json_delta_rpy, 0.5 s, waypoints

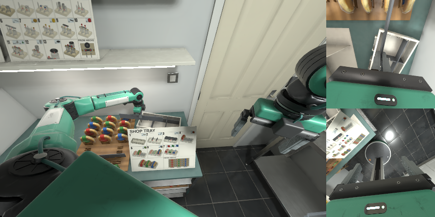R 403 -131 524, 0 0 -100, 0 -100 0, 110. L 583 455 173, 0 0 -100, 94 34 0, 3. Base. Head 26 43. Camera 130 38 808, 66 32 -68, 44 -90 0

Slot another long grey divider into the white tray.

{"right": {"position": {"x": 0.1, "y": -0.6, "z": -0.1}, "rotation": {"roll": 0.1, "pitch": 0.0, "yaw": 0.0}}, "left": {"position": {"x": 91.9, "y": -104.3, "z": -35.6}, "rotation": {"roll": 0.3, "pitch": -0.3, "yaw": -4.5}, "grip": 0.00}, "head": {"pan": -0.1, "tilt": 0.0}}
